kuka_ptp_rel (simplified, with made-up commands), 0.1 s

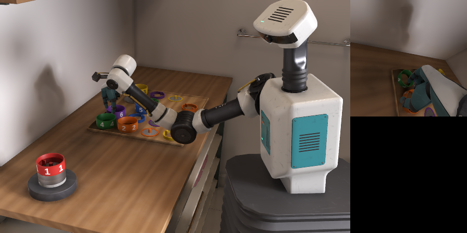R joints 56 21 83 -12 -106 41, 584 -463 929, 0 0 -100, 50 -86 0, 26, tips 15 18 124, 15 75 126, 6 43 74, -10 40 66, -21 39 59. Torso joints 227. Base. Camera 451 944 1543, -8 -90 -42, -100 7 4

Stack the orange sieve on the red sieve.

PTP_REL {A1 -0.54, A2 0.98, A3 1.02, A4 1.15, A5 -0.46, A6 -0.17}
GRIP(28.3)
SET_thumb({thumb_x -0.2, thumb_y -4.8, thumb_z 0.0})
SET_index({index_x 0.1, index_y 4.6, index_z 0.3})
